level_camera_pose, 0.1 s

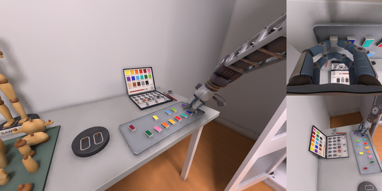R 272 277 467, -24 91 35, -82 0 -57, 13, tips 18 -15 146, 18 14 146, -18 4 142, -18 -6 142. Base. Head 18 24. Camera 303, 0 40 92, 100 0 0
R568569367476591535418500443013t500500500i500500500m500500500r500500500 B500500500 E500500

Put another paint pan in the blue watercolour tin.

R568568367476591535418501443000t500515493i500477490m500489495r500511495
